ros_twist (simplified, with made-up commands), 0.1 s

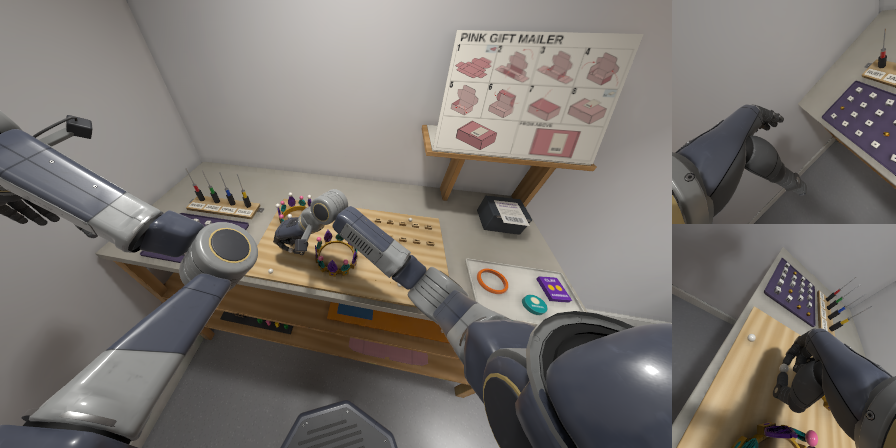R 557 13 44, 2 3 -100, 54 84 4, 4, tips 17 33 106, 18 59 108, 6 43 70, -10 41 61, -21 39 56. L 535 404 279, 0 0 -100, -64 -77 0, 96, tips 15 12 123, 21 -106 124, 4 -106 125, -13 -107 122, -28 -104 102. Base. Camera 114 -18 591, 68 -16 -71, -23 -97 0

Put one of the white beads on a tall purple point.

right_twist: {linear: {x: -0.052, y: -0.144, z: 0.173}, angular: {x: -0.07, y: 0.09, z: -0.09}}
right_gripper: {position: 0.003}
right_thumb: {thumb_x: 0.000, thumb_y: 0.000, thumb_z: 0.000}
right_index: {index_x: 0.000, index_y: 0.000, index_z: 0.000}
right_middle: {middle_x: 0.000, middle_y: 0.000, middle_z: 0.000}
right_ring: {ring_x: 0.000, ring_y: 0.000, ring_z: 0.000}
right_little: {little_x: 0.000, little_y: 0.000, little_z: 0.000}
left_twist: {linear: {x: 0.000, y: 0.000, z: 0.000}, angular: {x: 0.00, y: 0.00, z: 0.00}}
left_gripper: {position: 0.096}
left_thumb: {thumb_x: 0.000, thumb_y: 0.000, thumb_z: 0.000}
left_index: {index_x: 0.000, index_y: 0.000, index_z: 0.000}
left_middle: {middle_x: 0.000, middle_y: 0.000, middle_z: 0.000}
left_ring: {ring_x: 0.000, ring_y: 0.000, ring_z: 0.000}
left_little: {little_x: 0.000, little_y: 0.000, little_z: 0.000}
cmd_vel: {linear: {x: 0.000, y: 0.000}, angular: {z: 0.00}}
